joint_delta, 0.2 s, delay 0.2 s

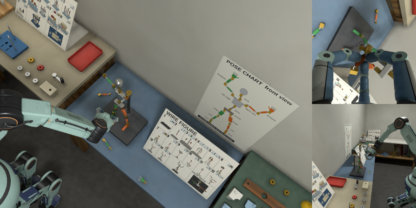R joints 43 27 105 65 46 -97, 467 -267 875, 53 26 -80, 83 2 56, 9, tips 0 -15 132, 10 6 132, -9 7 131. Torso joints 186. Base. Camera 63 -682 2192, 41 18 -89, 56 -82 9

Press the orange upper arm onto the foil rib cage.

R576473551862644272491t500509495i494491492m503490495 B500500500
